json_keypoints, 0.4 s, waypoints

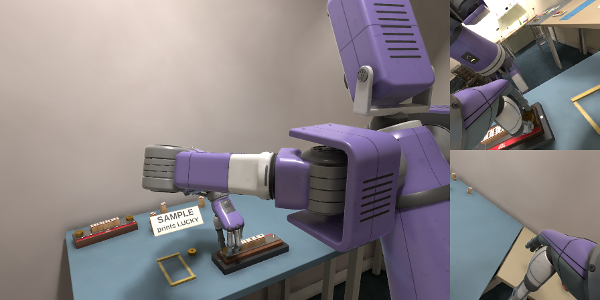R 450 -351 184, 0 0 -100, 100 0 0, 96, tips 15 -12 123, 21 106 124, 4 106 125, -13 107 122. L 402 201 53, 0 0 -100, 99 12 0, 18, tips 15 -29 124, 24 -62 126, 6 -61 125, -10 -43 56. Base. Camera -280 579 561, 84 -47 -27, -49 -87 -1
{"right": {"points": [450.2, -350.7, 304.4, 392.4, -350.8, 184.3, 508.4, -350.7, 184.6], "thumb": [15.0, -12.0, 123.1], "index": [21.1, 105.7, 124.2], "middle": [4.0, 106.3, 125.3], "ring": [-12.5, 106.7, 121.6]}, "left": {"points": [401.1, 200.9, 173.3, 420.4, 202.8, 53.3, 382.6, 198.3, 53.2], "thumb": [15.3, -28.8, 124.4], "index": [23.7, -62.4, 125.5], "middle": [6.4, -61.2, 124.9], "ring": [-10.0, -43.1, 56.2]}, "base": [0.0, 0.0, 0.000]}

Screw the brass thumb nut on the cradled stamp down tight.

{"right": {"points": [450.3, -350.6, 304.5, 392.3, -350.6, 184.5, 508.3, -350.5, 184.5]}, "left": {"points": [400.9, 200.9, 173.9, 410.4, 193.6, 54.0, 392.4, 208.0, 53.9], "thumb": [16.2, -36.7, 122.4], "index": [22.7, -58.4, 124.5], "middle": [6.3, -58.3, 123.9], "ring": [-10.0, -42.3, 56.7]}, "base": [0.1, 0.0, 0.000]}
